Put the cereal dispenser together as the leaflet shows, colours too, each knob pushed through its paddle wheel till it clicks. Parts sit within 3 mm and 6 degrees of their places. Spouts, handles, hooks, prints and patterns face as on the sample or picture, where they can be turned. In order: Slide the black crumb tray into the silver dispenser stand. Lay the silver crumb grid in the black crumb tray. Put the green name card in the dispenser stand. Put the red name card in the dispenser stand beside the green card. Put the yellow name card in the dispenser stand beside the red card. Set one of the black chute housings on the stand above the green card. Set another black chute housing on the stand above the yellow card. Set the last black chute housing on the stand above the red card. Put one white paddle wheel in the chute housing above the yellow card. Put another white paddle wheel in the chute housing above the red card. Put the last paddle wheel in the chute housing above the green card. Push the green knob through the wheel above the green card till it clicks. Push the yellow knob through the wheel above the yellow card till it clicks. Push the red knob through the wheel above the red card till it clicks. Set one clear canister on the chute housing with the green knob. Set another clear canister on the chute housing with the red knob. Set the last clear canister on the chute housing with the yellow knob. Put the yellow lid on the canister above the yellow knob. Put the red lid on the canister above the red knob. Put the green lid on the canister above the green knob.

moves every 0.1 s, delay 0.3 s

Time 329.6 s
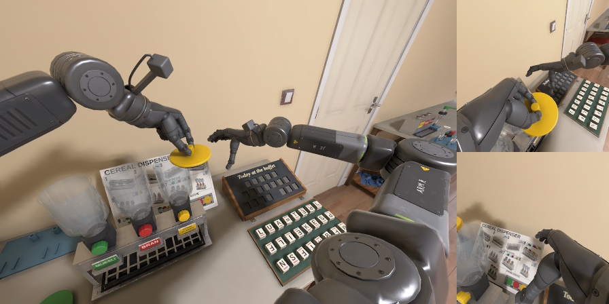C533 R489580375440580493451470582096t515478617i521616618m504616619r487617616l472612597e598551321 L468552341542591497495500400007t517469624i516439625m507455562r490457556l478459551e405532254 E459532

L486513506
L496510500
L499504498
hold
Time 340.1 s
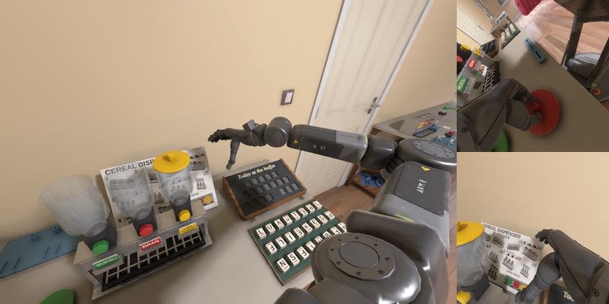C533 R489580376440580493451470582096t515478617i521616618m504616619r487617616l472612597e599551321 L396658255500600500411500455009t515472624i516438626m507457574r490460566l478461559e380584176 E459532

Lt501491498i502509497m500500497r500500497l501500497
Lt501488497i502510497
Lm500500497r500500497l501500497
Lt501488497i501511497m500500497r500500497
Lm500500497r500500497l500500498
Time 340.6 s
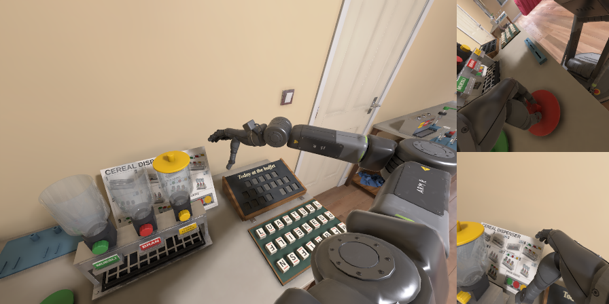C533 R489580376440580493451470582096t515478617i521616618m504616619r487617616l472612597e599551321 L396658255500600500411500455008t515471624i516441625m507456573r490460565l479461558e380584176 E459532

L500497499m500500497r500500497l500500498
L499492499
L500482502m500500497r500499497l500499498e497491499
L503471505e495487500
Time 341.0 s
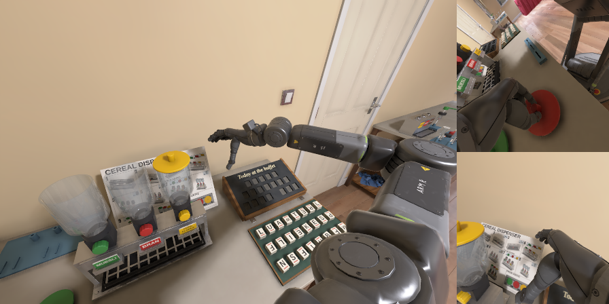C533 R489580376440580493451470582096t515478617i521616618m504616619r487617616l472612597e599551321 L396658255500600500411500455007t515471624i516441626m507456568r490460561l479461555e380584176 E459532

L507462510m500500497l500499498e495487503
L510456515e495488508
L512452520m500499498r499499499l500499499e494488513
L513452521e494488516
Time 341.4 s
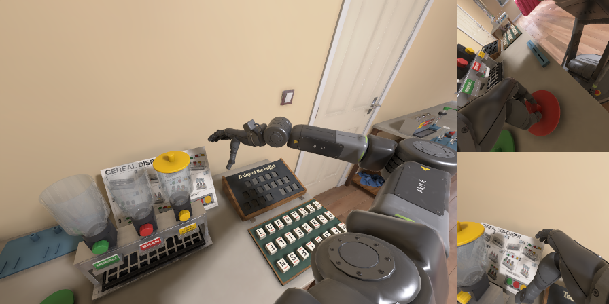C533 R489580376440580493451470582096t515478617i521616618m504616619r487617616l472612597e599551321 L397650257500600500411500455007t515471624i516441626m507456565r490460558l479460552e378580176 E459532

L514453521e494488518
L513452521r500498499
L513452520
L513451520
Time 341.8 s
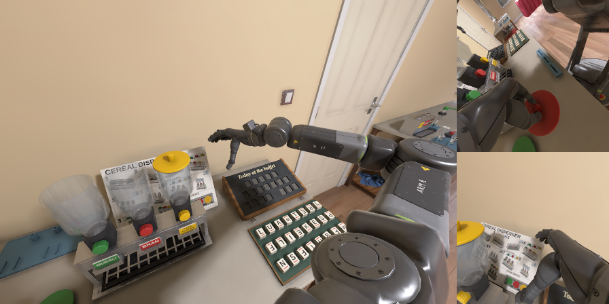C533 R489580376440580493451470582096t515478617i521616618m504616619r487617616l472612597e599551321 L402631265500600500411500455008t515471624i516441626m507455563r490459557l478459551e376575182 E459532

L514453520
L513453521
L513453520e498480528
L513452520
